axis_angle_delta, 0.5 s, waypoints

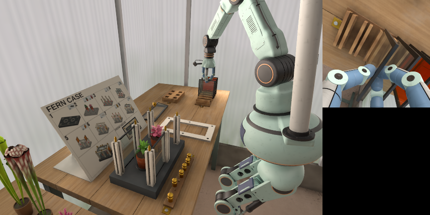R 301 -345 143, 0 0 -100, -1 -100 0, 0, tips 0 -9 146, 5 5 146, -6 5 145. Base. Camera 99 879 504, 37 -83 -42, -92 -40 -2

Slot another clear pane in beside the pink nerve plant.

position: 0.0 0.0 3.6; gripper: 1.9; thumb: 0.0 2.1 -1.3; index: -2.2 -1.6 -1.9; middle: 2.3 -1.5 -1.8
base: 0.0 0.0 0.0
